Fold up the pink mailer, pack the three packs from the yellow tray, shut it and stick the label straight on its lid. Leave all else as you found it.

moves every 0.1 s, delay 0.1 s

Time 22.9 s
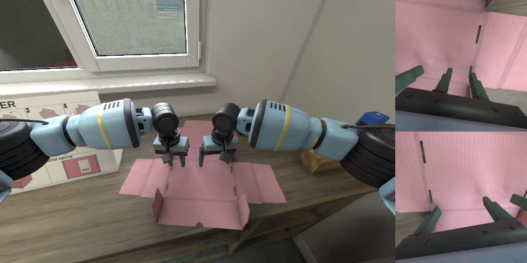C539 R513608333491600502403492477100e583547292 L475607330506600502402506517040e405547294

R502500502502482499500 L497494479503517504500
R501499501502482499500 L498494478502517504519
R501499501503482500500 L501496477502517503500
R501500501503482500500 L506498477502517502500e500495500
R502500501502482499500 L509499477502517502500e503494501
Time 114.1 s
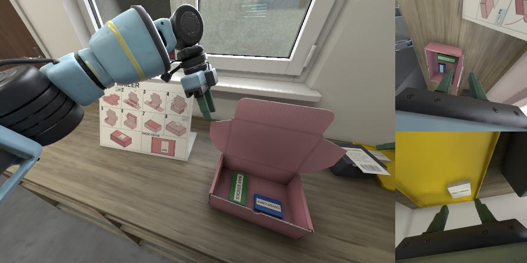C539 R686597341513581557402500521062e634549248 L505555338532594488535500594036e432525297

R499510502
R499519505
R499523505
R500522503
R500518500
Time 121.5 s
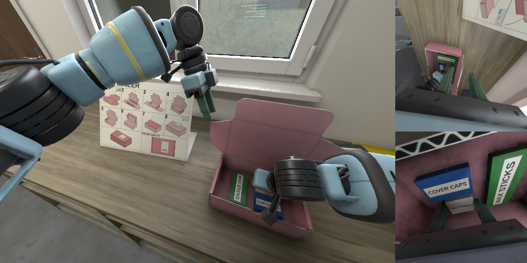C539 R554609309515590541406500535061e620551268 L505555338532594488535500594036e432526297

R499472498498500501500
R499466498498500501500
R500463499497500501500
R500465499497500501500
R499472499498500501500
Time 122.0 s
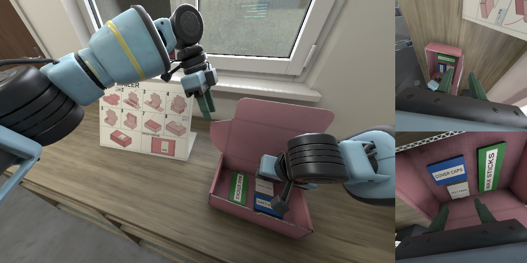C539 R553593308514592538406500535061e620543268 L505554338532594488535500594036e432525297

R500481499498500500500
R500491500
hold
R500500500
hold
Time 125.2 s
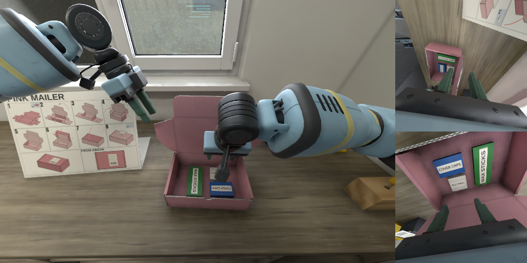C539 R514585322501593537400500504061e589537289 L459555335534594499504500600036e389529285

R489500502500497500500 L488500497 B500500487
R491500501 L489500497500498500500 B500500489
R493500501500498500500 L491500498500498500500 B500500491
R494500501 L493500499 B499500493
R496500501 L496500499500499500500 B499500495
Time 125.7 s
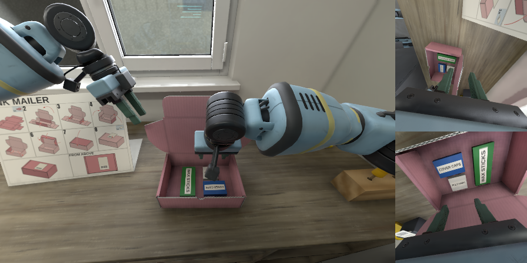C539 R509585323500593537400500499061e585538291 L452555333535594501499500600036e384530282

R498499500 L498500499
R499500500
hold
hold
hold
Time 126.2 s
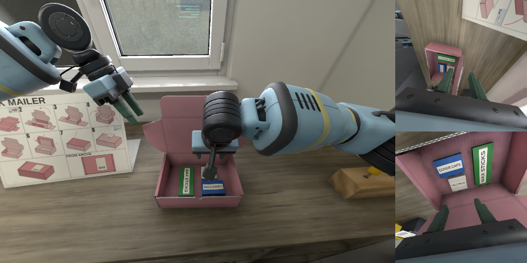C539 R507585323500593537400500499061e583538291 L451555333535594501498500600036e383531281

hold
R500499500
R500497500e501505500 L500501500
R500494500e499507500 Le499497499
R500493500e498505500
R500491500e499500499 Le499495498
R500489500e499498499 Le499494498
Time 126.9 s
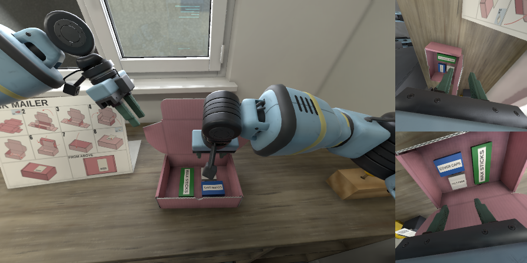C539 R507585323500593537400500499061e583542292 L451558334535594501498500600036e383532282

R500487500e499496499 Le498492498
R500486500e498495498 Le498493498
R500484500e498492498 L500500500e498491497
R500483500e498490498 Le498490497
R500482500e498490498 Le499491497
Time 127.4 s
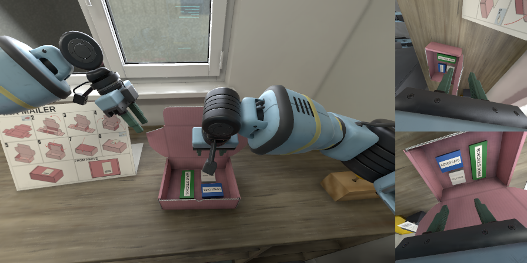C539 R507584325500593537400500499061e582547293 L451565336535594501498500600036e382535282

R500479500501500500500e498488497 L500501500e499490497
R500479500e498487497 Le499488497
R500479500e498485497 Le499487497
R500478500e498485497 Le500488497
R500477500e497485497 Le500488497
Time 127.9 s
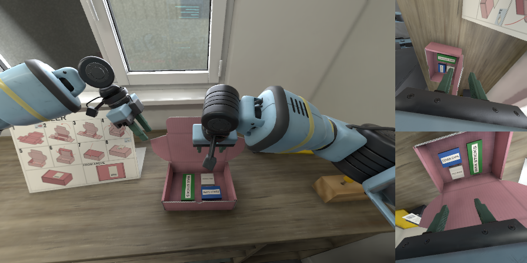C539 R507584328500592538400500499061e581551295 L451577339534594501498500600036e381540284

R500478500e498485496 Le500488497
R500480500e498484496 Le501487497
R500480500e498483495 L500501501e501486497
R500479500e498483495 Le502486497
R500480500e498483494 L500500500e502486496
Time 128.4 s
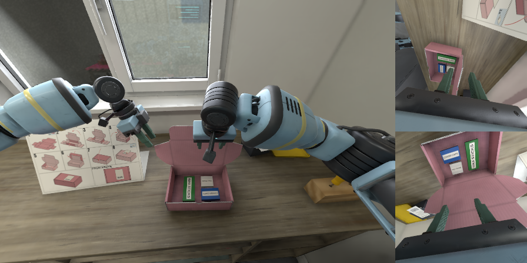C539 R508584333500592538400500499061e580554297 L451589344534594501498500600036e382546287

R500482500e498483493 Le503486496
R500481500e498482492 Le504485495
R500481500e498482491 Le505484495
R500483500e498482490 L500500500e506484495
R500485500e498483489 Le508484494
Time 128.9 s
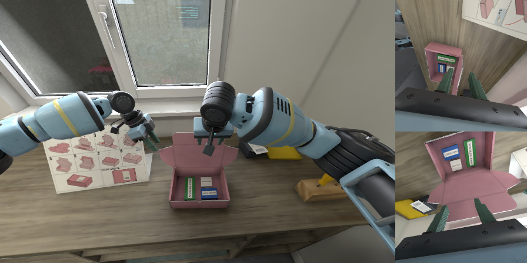C539 R508586341500592538400500499061e579558301 L452602351534594501498500600036e384551292

R500487500e498486489 L500500500e508486494
R500489500e497489491 Le507489495
R500492499e497494493 L500500500e505492496
R500492500e497495494 Le504493497
R500494500e497497495 L500497500
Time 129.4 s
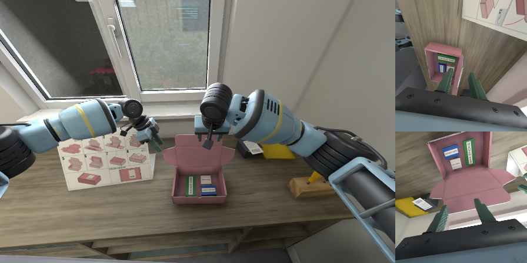C539 R508590349500593538400500499061e578561304 L452612360535594501498500600036e388554298

R500497500e497501496
R500499500499500500500e497504497
Re498504499
R500499501
hold
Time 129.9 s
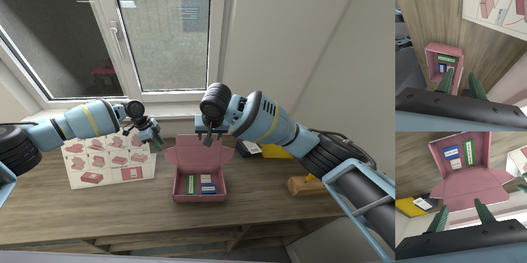C539 R508592352500593537400500499061e576563304 L452614362534594500498500600036e390554299

hold
hold
R504500504496500500479
R509501510490500500500
R512501516485500500500
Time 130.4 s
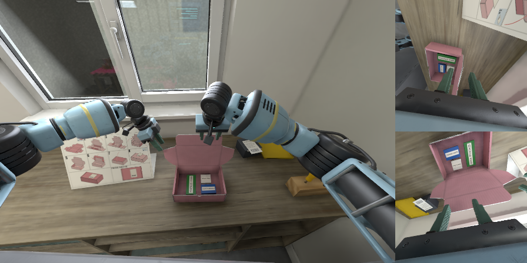C539 R509592353500595533400500499044e576563305 L452614362534594501498500600036e390554299

R514501519482500500500
R515501520482500500500
R515501518483496499500
R509500510490478499500
R503500503497459499500
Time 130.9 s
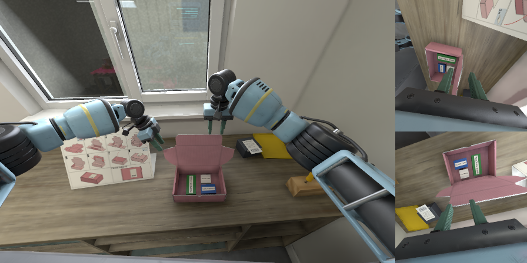C539 R517593362500600501400500492040e568558307 L452614362534594501498500600036e390554299

R501499501501450499500
R500499500501448500500
R500500500501448500500e503493500
R501500500501448500500
R500498500501450500500
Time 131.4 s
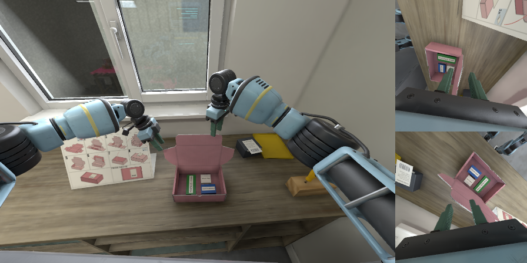C539 R517593363500600500448500415040e567555307 L452614362534594501498500600036e390554299

R500500500500454500500
R499499500500470500500
R500500500500487500500
R500500500
hold
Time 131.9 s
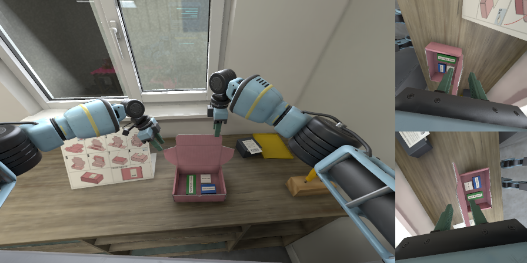C539 R517593363499600500502500400040e568554307 L452614362534594501498500600036e390554299

hold
R500509500 L508521500500499500490
R500520500500499500480 L514539500500499500486
R500531500 L512534499
R500532501 L506513501501500500478
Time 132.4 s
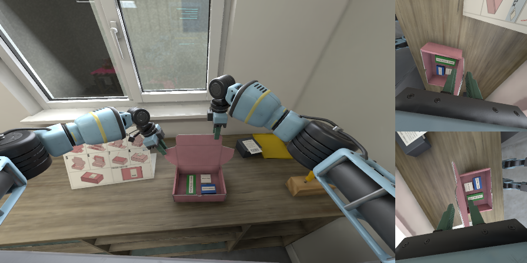C539 R517599363499600499502499400026e568556307 L456624362534594500498500600022e392558300

R500527500
R500519499 L500501499
R500510500
hold
hold
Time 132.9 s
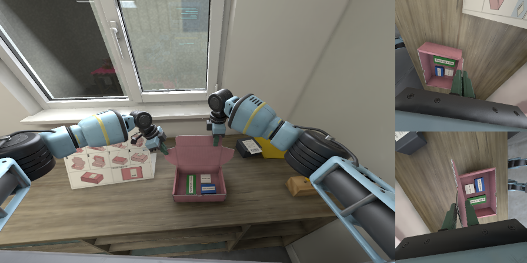C539 R517610363499600500502500400020e568563306 L457626362534594501498500600002e393560301

R500499500501500500480
hold
R500500500
hold
hold
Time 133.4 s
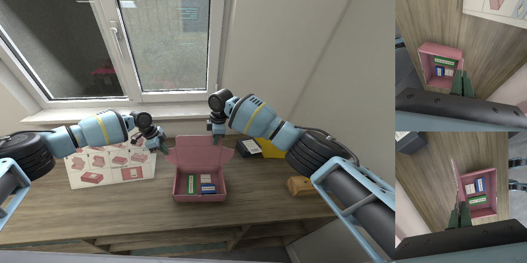C539 R517610363499600500502500400002e569563306 L457626362534594501498500600002e393560301

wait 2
R500501500505500500500e510499499
R500502499512500500500
R500502498516500500500
R500502498518500500500
R500502498519500500500
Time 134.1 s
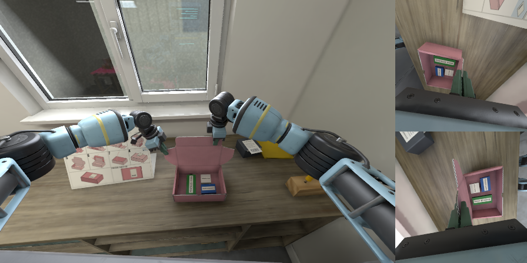C539 R517610362499599515502516401002e576564305 L457626362534594501498499600002e393560301

R500502499520500500500
R500502499520500500500
R500502499520500500500
R501503499520500500500
R501503500519500500500
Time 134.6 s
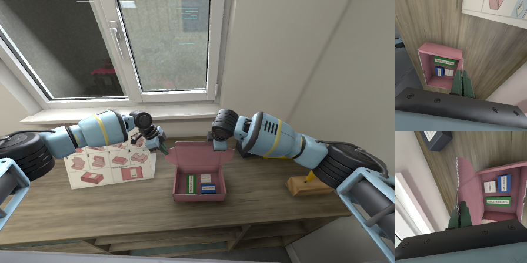C539 R517610361498587550502550413002e587569300 L457626362534594502498499600002e393560301

R501503500519501500500
R501503500520501500500
R501503500520501500500
R502503500519501500500
R502503500519501500500 L500501499499500500500
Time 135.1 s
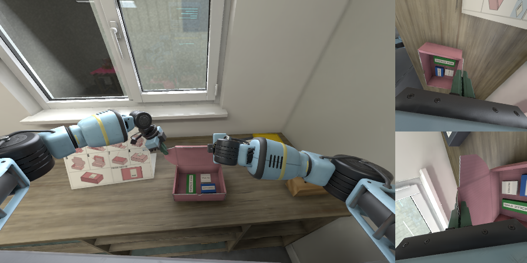C539 R517611360497563578502578437002e592576296 L457626362534594502497499600002e393560301

R502503501519501500500e501514494
R502503501520501500500
R502503501520502500500
R502503501519502501500
R502503501516502501500
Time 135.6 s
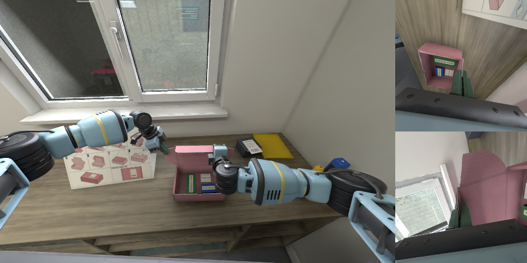C539 R517612359496531595501595469002e593584292 L457626362534594502497499600002e393560301

R502501502503502500500
R502499502489502500500e500489505
R502498502483502500500
R502498502482502500500
R502499503482501500500
